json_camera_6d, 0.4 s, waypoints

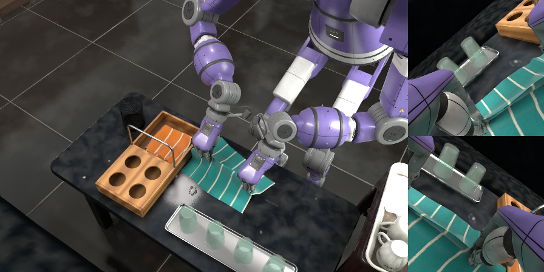R 14 65 1226, 2 61 80, -61 64 -47, 0, tips 13 42 126, 17 55 127, 7 45 63, -10 42 56. L 128 147 1155, -1 62 79, 68 -58 46, 0, tips 15 -34 125, 17 -48 124, 7 -45 63, -10 -43 56. Base. Camera 1485, 0 -62 -79
{"right": {"position": [0.014, 0.065, 1.226], "rotation": [0.792, 0.479, -0.380, -0.611, 0.635, -0.472], "gripper": 0.000, "thumb": [0.013, 0.042, 0.126], "index": [0.017, 0.055, 0.127], "middle": [0.007, 0.045, 0.063], "ring": [-0.010, 0.042, 0.056]}, "left": {"position": [0.128, 0.147, 1.155], "rotation": [-0.737, -0.535, 0.414, 0.676, -0.577, 0.458], "gripper": 0.000, "thumb": [0.015, -0.034, 0.125], "index": [0.017, -0.048, 0.124], "middle": [0.007, -0.045, 0.063], "ring": [-0.010, -0.043, 0.056]}, "base": [0.000, 0.000, 0.000]}

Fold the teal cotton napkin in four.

{"right": {"position": [0.014, 0.060, 1.219], "rotation": [0.792, 0.479, -0.380, -0.611, 0.636, -0.471], "gripper": 0.000, "thumb": [0.016, 0.062, 0.118], "index": [0.020, 0.033, 0.118], "middle": [0.007, 0.045, 0.063], "ring": [-0.010, 0.043, 0.055]}, "left": {"position": [0.128, 0.143, 1.150], "rotation": [-0.737, -0.534, 0.415, 0.676, -0.577, 0.458], "gripper": 0.000, "thumb": [0.017, -0.055, 0.118], "index": [0.020, -0.032, 0.118], "middle": [0.007, -0.045, 0.063], "ring": [-0.010, -0.042, 0.056]}, "base": [0.000, 0.000, 0.000]}
